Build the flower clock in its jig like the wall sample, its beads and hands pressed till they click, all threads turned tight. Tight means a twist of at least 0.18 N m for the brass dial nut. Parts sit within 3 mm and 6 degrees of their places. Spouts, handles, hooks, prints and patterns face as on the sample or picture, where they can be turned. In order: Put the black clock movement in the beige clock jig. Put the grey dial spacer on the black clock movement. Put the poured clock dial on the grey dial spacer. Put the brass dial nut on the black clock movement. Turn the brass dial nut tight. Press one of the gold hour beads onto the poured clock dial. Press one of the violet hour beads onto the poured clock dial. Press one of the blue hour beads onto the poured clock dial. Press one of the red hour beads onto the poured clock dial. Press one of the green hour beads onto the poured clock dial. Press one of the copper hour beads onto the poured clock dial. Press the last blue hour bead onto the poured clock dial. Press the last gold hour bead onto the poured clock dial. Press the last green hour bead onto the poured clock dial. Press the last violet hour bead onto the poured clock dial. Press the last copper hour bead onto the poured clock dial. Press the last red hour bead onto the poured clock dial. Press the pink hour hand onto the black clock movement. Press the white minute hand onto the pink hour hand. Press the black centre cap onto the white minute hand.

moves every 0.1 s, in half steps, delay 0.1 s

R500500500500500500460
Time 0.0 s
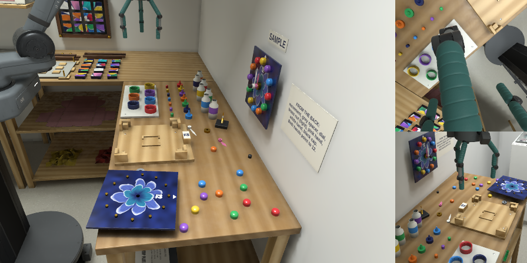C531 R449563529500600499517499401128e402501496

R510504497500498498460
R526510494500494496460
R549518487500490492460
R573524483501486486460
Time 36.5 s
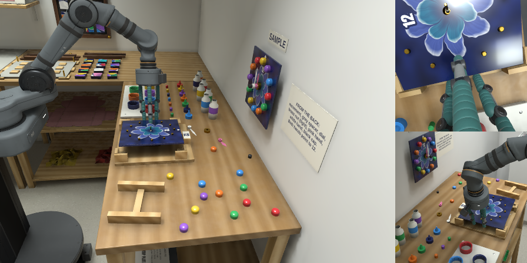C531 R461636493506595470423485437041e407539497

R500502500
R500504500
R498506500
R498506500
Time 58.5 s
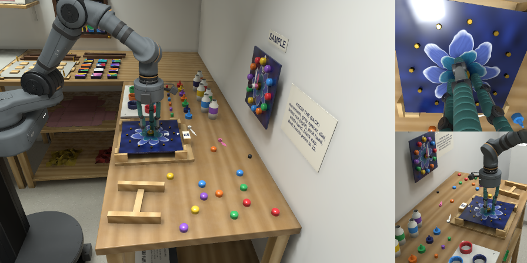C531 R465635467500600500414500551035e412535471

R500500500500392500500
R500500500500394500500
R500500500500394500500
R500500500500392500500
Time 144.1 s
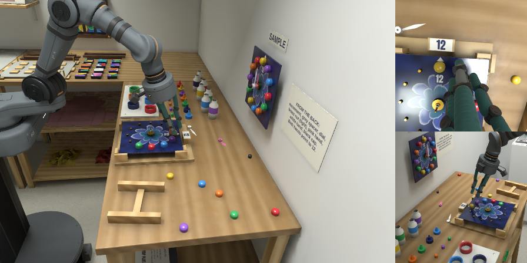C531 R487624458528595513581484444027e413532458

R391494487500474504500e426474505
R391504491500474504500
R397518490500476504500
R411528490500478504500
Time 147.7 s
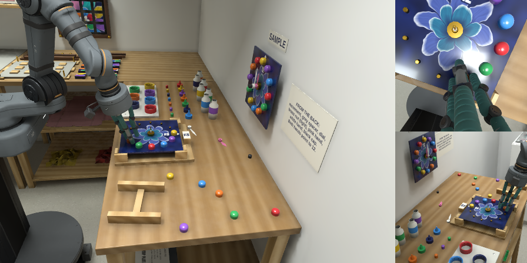C531 R449634454521596520595485471027e393524456

hold
R498500500
R498504500500500500510
hold
R500502500
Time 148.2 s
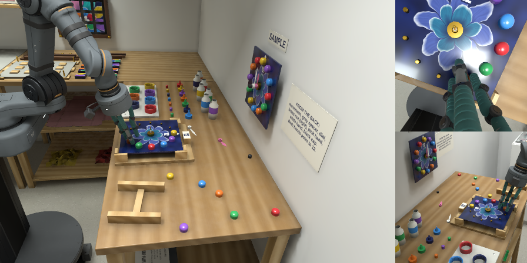C531 R449634454521596520595485471032e393524456

hold
R500498500
R500482500500504500500
R504468496500508500505
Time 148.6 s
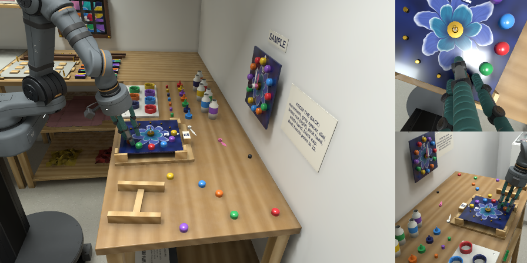C531 R449634454521596520595485471037e393524456

R529468482500518500500
R556478464500528502500
R577490451500534502500
R587498442500536502500
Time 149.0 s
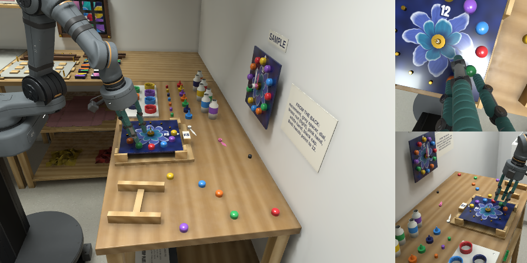C531 R457628449523596516589486456042e393524456

R590500440500536500500
R592502440500536498500
R593506442500536498500
R591510442500536500500
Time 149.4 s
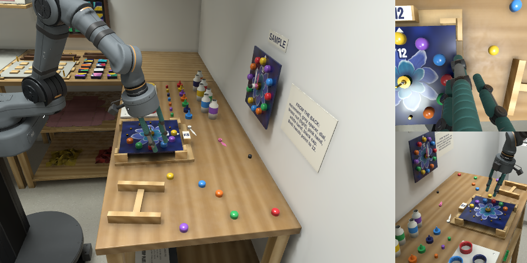C531 R477628437525596510574487434042e408529450

R591516442500536500500
R590520440498538498500
R591522442498536498500
R589522444498536498500
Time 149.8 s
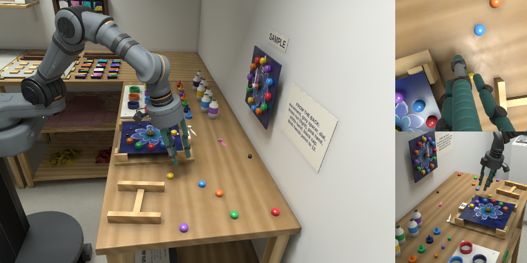C531 R496631424525597502554488416042e423539442

R585522447500534498500
R575520453500530498500
R550518467500520498500
R527518482498510496500
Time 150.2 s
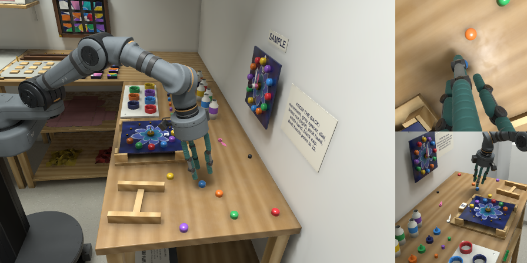C531 R511635414524597496534488407042e438554435

R512510493
R506504500500500498500
hold
hold
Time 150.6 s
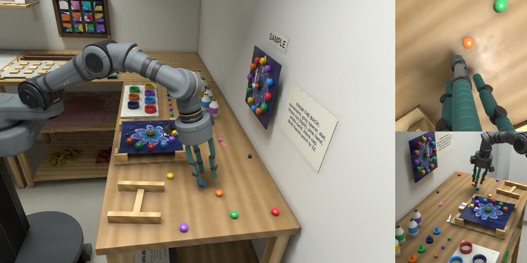C531 R515638412525597495530487405042e441558434

hold
hold
hold
R500516502
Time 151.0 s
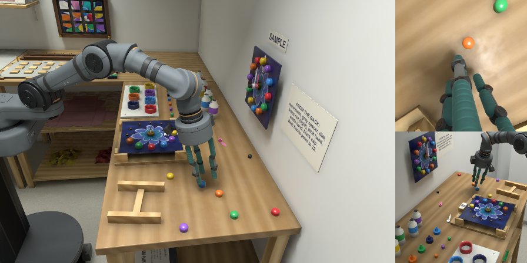C531 R515638412525597495530487405042e441558434

R502530504
R502532504
R500526500
R500516498
